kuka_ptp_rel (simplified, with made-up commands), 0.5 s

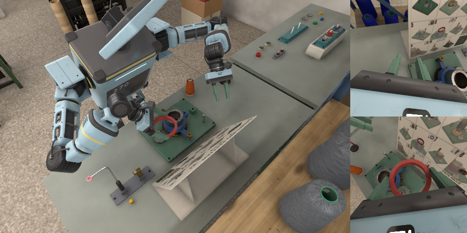R joints 98 37 -49 125 -107 82 23, 482 -60 1055, 40 57 -71, 82 -57 0, 106. L joints 122 69 -81 127 -107 62 36, 529 243 1034, 63 -31 -71, -45 -89 -1, 38. Torso joints 387. Base. Camera 911 -336 1750, -49 38 -78, 66 75 -4

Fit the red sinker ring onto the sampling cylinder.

R: PTP_REL {A1 -0.33, A2 -13.33, A3 -9.06, A4 4.90, A5 -11.79, A6 2.30, A7 12.63}
R: GRIP(97.7)
L: PTP_REL {A1 0.03, A2 -0.08, A3 0.00, A4 0.01, A5 -0.04, A6 0.07, A7 0.08}
